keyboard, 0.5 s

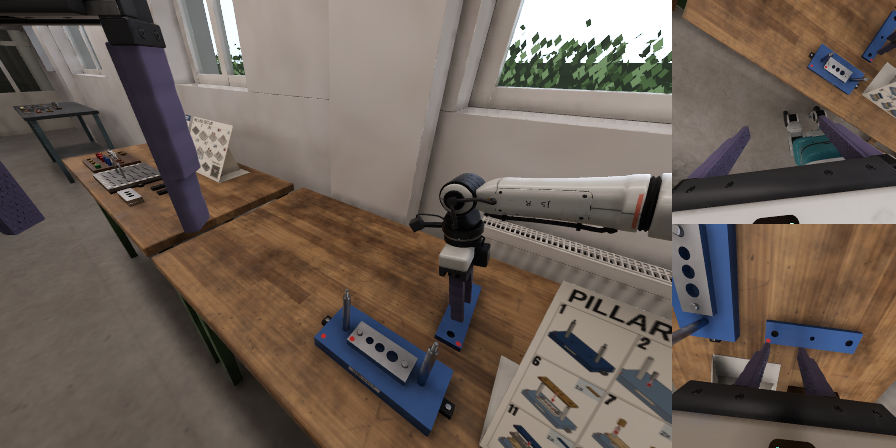R 274 441 345, 19 97 -16, 62 1 79, 51. L -183 99 165, 0 100 0, 100 0 2, 128. Base. Camera 528, 0 55 84, 100 0 0

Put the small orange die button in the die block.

R> d139 r2 w9 i3 q1 j4 x7
